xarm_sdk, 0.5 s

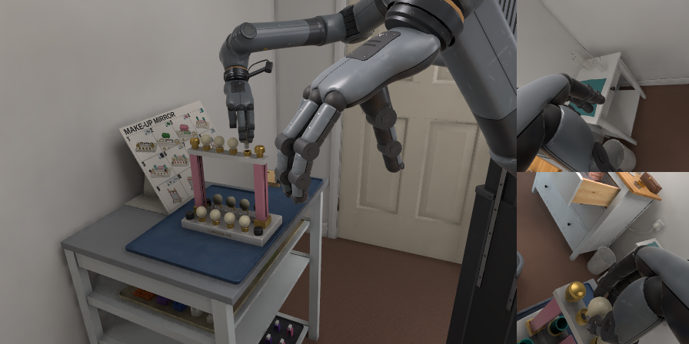R 409 -382 1064, 0 0 -100, 22 98 0, 20, tips 16 29 123, 25 66 125, 6 65 124, -14 43 57. L 452 203 1199, 0 0 -100, -100 0 0, 96, tips 17 13 122, 29 -106 123, 6 -107 125, -18 -107 121. Camera 627 522 1346, -24 -89 -38, -96 28 -4
right.set_servo_cartesian([409.0, -381.7, 1064.2, 179.8, 0.2, 167.5])
right.set_gripper_position(175)
right.move_thumb(16.4, 28.9, 122.9)
right.move_index(25.2, 65.7, 124.6)
right.move_middle(5.6, 64.6, 124.1)
right.move_ring(-13.6, 43.0, 56.7)
left.set_servo_cartesian([452.3, 202.6, 1198.6, -180.0, 0.0, -90.0])
left.set_gripper_position(850)
left.move_thumb(16.9, 12.7, 122.0)
left.move_index(29.1, -106.0, 123.5)
left.move_middle(5.6, -106.9, 124.6)
left.move_ring(-18.0, -107.0, 121.0)

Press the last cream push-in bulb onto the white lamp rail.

right.set_servo_cartesian([409.4, -380.3, 1051.3, 180.1, -1.3, 167.4])
right.set_gripper_position(43)
right.move_thumb(21.0, 59.6, 110.4)
right.move_index(23.7, 47.1, 118.0)
right.move_middle(5.6, 49.6, 117.2)
right.move_ring(-13.4, 42.7, 56.8)
left.set_servo_cartesian([452.6, 203.0, 1198.4, -180.0, 0.0, -89.9])
